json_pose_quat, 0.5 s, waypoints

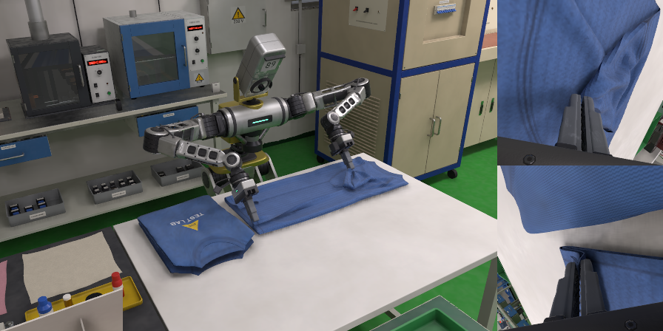R 542 -279 33, 68 0 -73, -73 1 -68, 4. L 426 228 42, 68 0 -73, 73 0 68, 2. Base. Camera 1686 -907 854, -79 43 -43, 49 87 -3
{"right": {"position": [0.542, -0.279, 0.033], "rotation": [0.260, -0.654, 0.661, -0.260], "gripper": 0.004}, "left": {"position": [0.426, 0.228, 0.042], "rotation": [0.258, 0.660, 0.656, 0.258], "gripper": 0.002}, "base": [0.000, 0.000, 0.000]}

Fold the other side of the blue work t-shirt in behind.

{"right": {"position": [0.534, -0.280, 0.032], "rotation": [0.240, -0.661, 0.669, -0.241]}, "left": {"position": [0.413, 0.228, 0.040], "rotation": [0.238, 0.668, 0.664, 0.239], "gripper": 0.003}}
